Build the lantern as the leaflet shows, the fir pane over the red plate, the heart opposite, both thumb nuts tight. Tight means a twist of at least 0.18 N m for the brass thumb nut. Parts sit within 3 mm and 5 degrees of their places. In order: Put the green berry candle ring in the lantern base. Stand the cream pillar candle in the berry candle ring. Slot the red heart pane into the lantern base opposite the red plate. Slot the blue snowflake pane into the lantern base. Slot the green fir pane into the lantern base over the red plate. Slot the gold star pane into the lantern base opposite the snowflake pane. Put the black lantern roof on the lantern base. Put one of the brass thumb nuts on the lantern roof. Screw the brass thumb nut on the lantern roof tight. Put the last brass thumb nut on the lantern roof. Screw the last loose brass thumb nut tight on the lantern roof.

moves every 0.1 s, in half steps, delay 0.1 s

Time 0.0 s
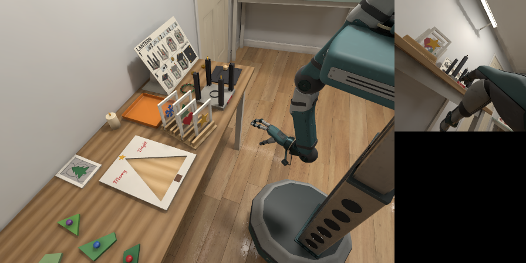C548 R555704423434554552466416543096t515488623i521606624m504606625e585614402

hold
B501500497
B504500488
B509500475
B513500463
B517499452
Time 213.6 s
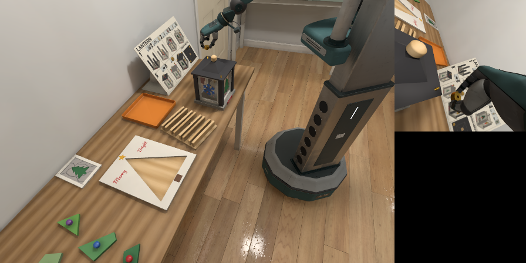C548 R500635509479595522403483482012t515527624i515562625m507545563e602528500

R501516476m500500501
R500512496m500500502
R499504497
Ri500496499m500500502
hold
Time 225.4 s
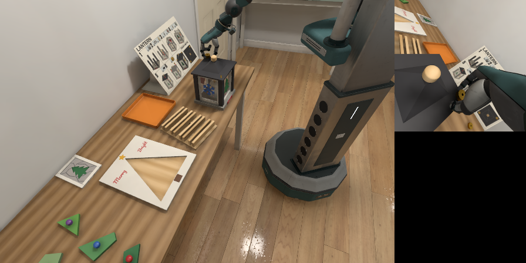C548 R503641502500600500400500506018t515525625i516572626m507543574e599531500

R504500522500504500500
R507500522i499494499
R512500520499504497500i500493499
R509500518499504497500i500492499
R481502515500502500500i501491499
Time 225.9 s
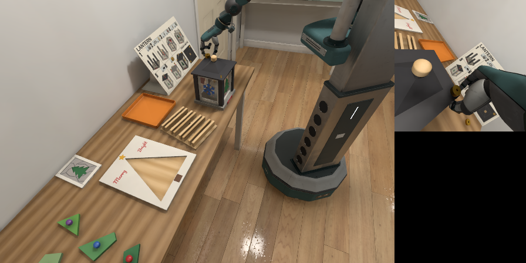C548 R504641507501600500400501509018t515525625i514572626m507543574e600531502

R453502507i501492499
R463500497i500498500
R492500489500498500500i500503500
R506498485
R503500481500498500500t504504499i500503500
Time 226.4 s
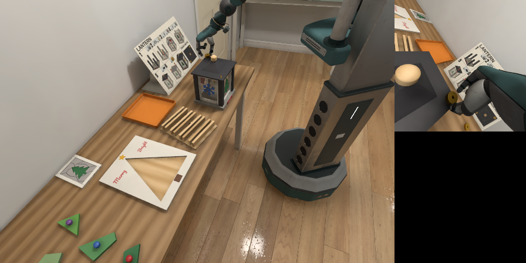C548 R498641506501600500400501508018t511522625i515568625m507543574e597535502

R498500481500496500500t505504499
R495498479t506505499
R491498482499498502500t507507499
R493500483499498502500t506509499
R520500488500498500500t504509499
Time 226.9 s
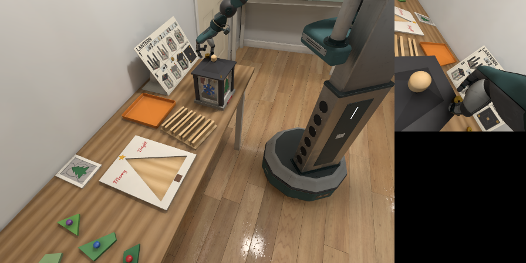C548 R497641501500600500400500505019t517522624i515568625m507543574e596535500

R548500493t501508499
R538498504t498501500
R510498512500502500500t497498500
R495502518500504500500t497496501
R498500521500504500500i499496500
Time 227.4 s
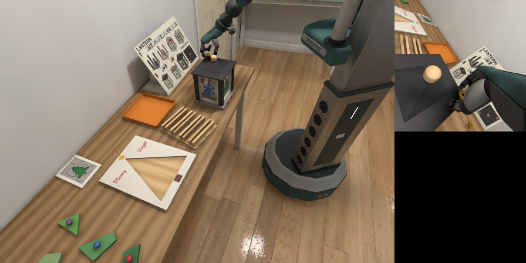C548 R503641502500600500400500506016t516527624i516571626m507543574e599531500

R504498522500504500500
R508500524500504500500i500495499
R511502522i500493499
R509500518501504498500i501492499
R480500512i501491499
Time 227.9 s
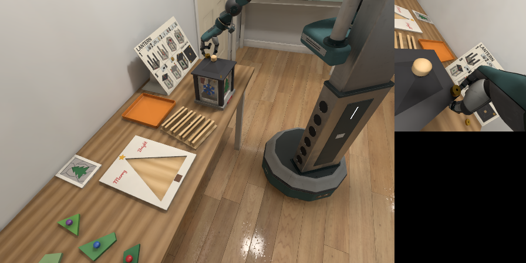C548 R504641507500600500400500509018t515524625i514572626m507543574e600531502

R453502507500500500500i501492498
R463502497i500498499
R492500489500498500500i500503500
R504496484t502503499
R503498481500498500500t504504500i500503501
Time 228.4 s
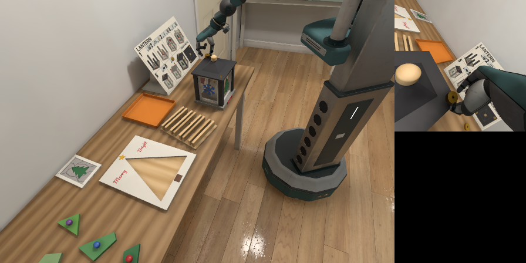C548 R498641506501600500400501508018t512522625i516567625m507543574e597535502

R498500481500498500500t505504499
R496500482500496500500t506506499
R491498482t506507499
R491498482499498502500t505509499
R520500488
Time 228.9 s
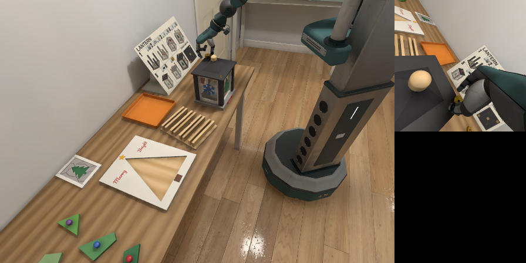C548 R497641501501600500400501505020t517521625i516569626m507543574e596535500

R548500493t501509499
R538498504t499502500
R510498512500502500500t498498500
R495502518t497496500
R498500521501504498500i499497499
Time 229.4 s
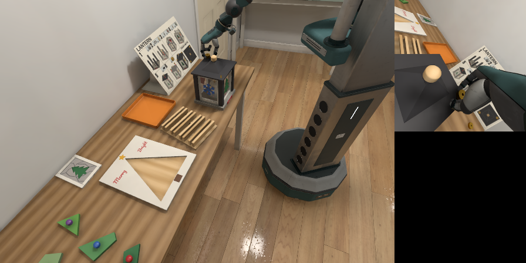C548 R503641502500600500400500506015t516527624i516571626m507543574e599531500

R504500522
R507500522500504500500i499495499
R510500519500504500500i499493499
R509500518i500492499
R481500515500502500500i500491498
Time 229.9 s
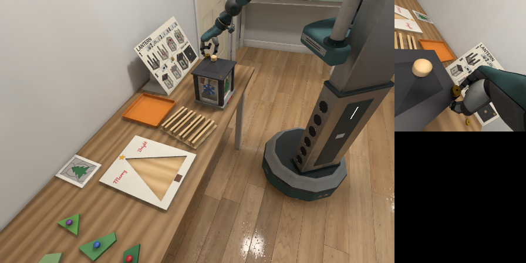C548 R504641507500600500400500509018t515525624i514572626m507543574e600531502

R453502507i501491498
R463502497i500498500
R492500489500498500500i500503501
R506498485t503503500
R503500481500496500500t504504500
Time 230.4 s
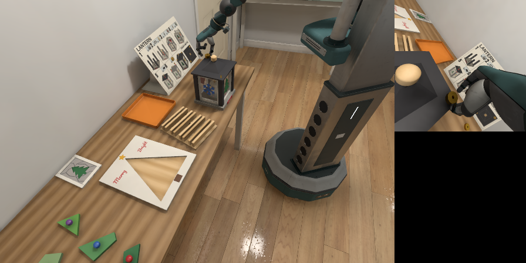C548 R498641506500600500400500508018t511522624i515567625m507543574e597535502

R498500481t505504500
R494498481500498500500t506505500i500501500
R491498482500498500500t507507500
R490500484500498500500t506509499
R506500492t504510499
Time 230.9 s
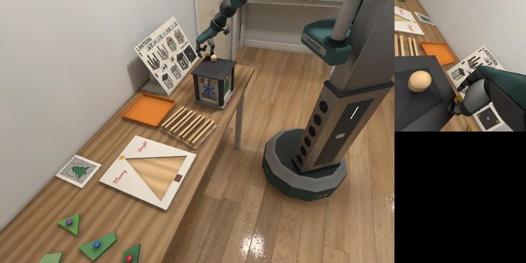C548 R497641501501600500400501505018t518523625i515569625m507543574e596535500

R523500503
R520498513499502502500t500506499
R509498518499504502500t498500500
R502500514500502500500t497496500
Rt496495500
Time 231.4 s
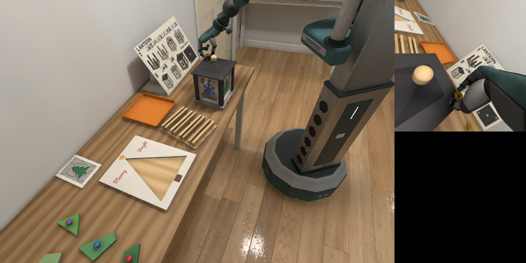C548 R501641504500600500400500507015t517526624i515569625m507543574e598533501

hold
hold
R500502487500498500500
R503502477500496500500
R515502481
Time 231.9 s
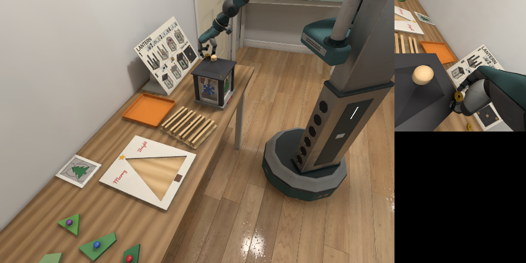C548 R501641502500600500400500506017t515524624i515569625m507543574e598533500

R525500490
R517500502
R501500512500502500500
R495500518500504500500
R498500521i499496499
